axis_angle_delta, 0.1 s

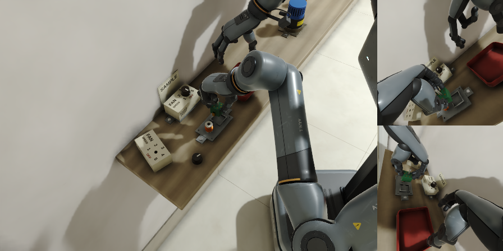R 423 -223 103, 0 -1 -100, 99 14 0, 74, tips 17 1 124, 28 92 125, 6 92 125, -13 40 67. L 481 -55 84, 10 4 -99, -81 58 -5, 24, tips 16 -25 123, 25 -64 125, 6 -66 125, -13 -42 56. Base. Camera 476 476 737, 10 -58 -81, -99 -4 -9

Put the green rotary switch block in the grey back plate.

right position: 0.0 0.0 0.0; gripper: 7.4; thumb: 0.0 0.0 0.0; index: 0.0 0.0 0.0; middle: 0.0 -0.1 0.0; ring: 0.0 0.0 0.0
left position: -0.4 -0.5 -2.6; rotation: 0.32 0.17 -0.93 1.5; gripper: 0.9; thumb: 0.4 -3.2 -1.2; index: -0.2 1.8 -0.6; middle: 0.0 1.5 -0.6; ring: 0.0 0.0 0.0
